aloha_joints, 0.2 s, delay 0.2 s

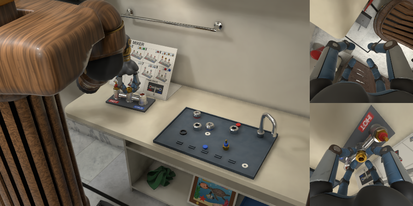R joints -51 53 56 61 -42 -95 15, 756 85 94, 1 -1 -100, 98 -18 1, 45, tips 0 -32 179, 32 0 179, 0 32 179, -32 0 179. L joints 76 77 -96 142 77 -97 140, 436 300 275, 0 0 -100, -26 -96 0, 60, tips 0 40 179, 39 0 179, 0 -40 179, -40 0 179. Torso joints 410. Base. Camera -692 -786 1067, 75 37 -54, 40 -91 -6
[1.330, 1.340, -1.673, 2.476, 1.340, -1.690, 2.447, 0.31, 0.000, 0.040, 0.179, 0.039, 0.000, 0.179, 0.000, -0.040, 0.179, -0.040, 0.000, 0.179, -0.889, 0.918, 0.978, 1.057, -0.726, -1.650, 0.261, 0.23, 0.000, -0.032, 0.179, 0.032, 0.000, 0.179, 0.000, 0.032, 0.179, -0.032, 0.000, 0.179, 0.410, 0.000, 0.000, 0.000]

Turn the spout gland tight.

[1.330, 1.341, -1.672, 2.476, 1.341, -1.691, 2.447, 0.31, 0.000, 0.040, 0.179, 0.040, 0.000, 0.179, 0.000, -0.040, 0.179, -0.040, 0.000, 0.179, -0.840, 0.869, 0.840, 1.062, -0.606, -1.695, -0.518, 0.23, 0.000, -0.032, 0.179, 0.032, 0.000, 0.178, 0.000, 0.032, 0.179, -0.032, 0.000, 0.179, 0.409, 0.000, 0.000, 0.000]
